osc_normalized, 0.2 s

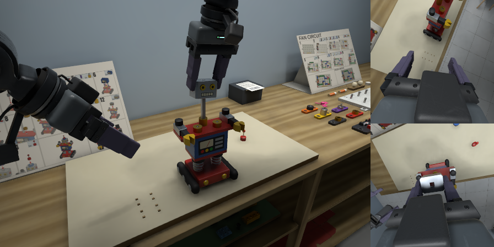R 237 26 272, 20 14 -97, 12 -99 -12, 53. L 146 227 225, 26 -58 -77, -91 -41 0, 90. Base. Camera -219 195 430, 85 -23 -47, -28 -96 -4

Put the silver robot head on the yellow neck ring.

[-0.011, 0.012, -0.020, -0.068, -0.088, 0.000, 0.06, 0.000, 0.000, 0.000, 0.000, 0.000, 0.000, -0.92, 0.000, 0.000, 0.000]
